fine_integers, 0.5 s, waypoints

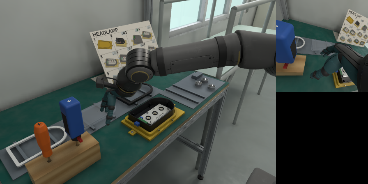R 556 191 139, 7 37 -93, 85 -50 -14, 67, tips 13 -1 105, 20 79 105, 5 79 105. Base. Camera 154 481 507, 59 -63 -51, -73 -69 1
55608,19086,13861,-24692,-13692,-3543,6711,1266,-53,10462,2005,7942,10539,517,7893,10498,0,0,0

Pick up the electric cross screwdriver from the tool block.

56158,20349,15740,-22976,-14526,-4840,6773,1280,-123,10436,2011,7948,10536,593,7948,10496,-3,5,-1
